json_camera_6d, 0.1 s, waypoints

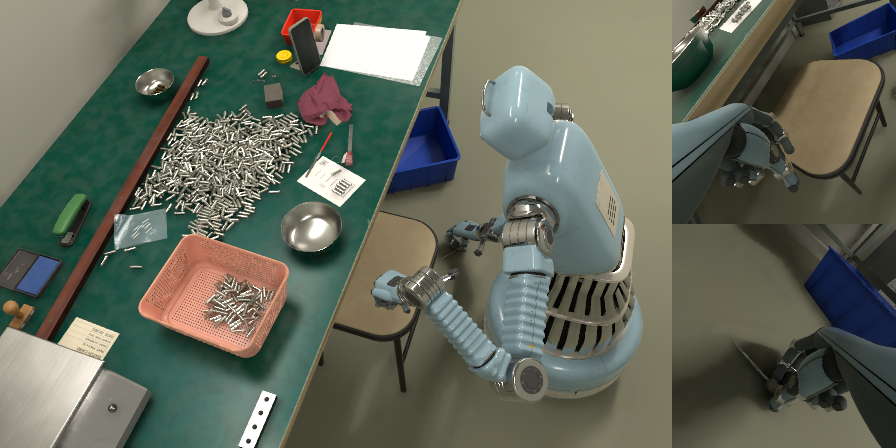R 478 84 2311, 22 66 72, -68 -43 60, 22, tips 16 70 129, 26 109 128, 7 108 127, -9 63 72, -21 60 63. L 156 195 1480, 29 73 62, 57 39 -72, 34, tips 16 -64 127, 26 -115 127, 7 -114 127, -9 -63 72, -20 -61 62. Camera 1996, -10 -57 -81
{"right": {"position": [0.478, 0.084, 2.311], "rotation": [-0.700, 0.622, -0.352, -0.679, -0.427, 0.597], "gripper": 0.022, "thumb": [0.016, 0.070, 0.129], "index": [0.026, 0.109, 0.128], "middle": [0.007, 0.108, 0.127], "ring": [-0.009, 0.063, 0.072], "little": [-0.021, 0.060, 0.063]}, "left": {"position": [0.156, 0.195, 1.480], "rotation": [0.766, -0.567, 0.304, 0.573, 0.388, -0.722], "gripper": 0.034, "thumb": [0.016, -0.064, 0.127], "index": [0.026, -0.115, 0.127], "middle": [0.007, -0.114, 0.127], "ring": [-0.009, -0.063, 0.072], "little": [-0.020, -0.061, 0.062]}}

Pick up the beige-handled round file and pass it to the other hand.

{"right": {"position": [0.478, 0.084, 2.311], "rotation": [-0.699, 0.623, -0.351, -0.678, -0.423, 0.600], "gripper": 0.021, "thumb": [0.016, 0.070, 0.129], "index": [0.026, 0.108, 0.127], "middle": [0.007, 0.108, 0.127], "ring": [-0.010, 0.063, 0.071], "little": [-0.020, 0.061, 0.062]}, "left": {"position": [0.156, 0.194, 1.480], "rotation": [0.767, -0.565, 0.305, 0.569, 0.378, -0.731], "gripper": 0.033, "thumb": [0.016, -0.063, 0.126], "index": [0.026, -0.115, 0.127], "middle": [0.007, -0.114, 0.127], "ring": [-0.009, -0.063, 0.072], "little": [-0.020, -0.061, 0.062]}}
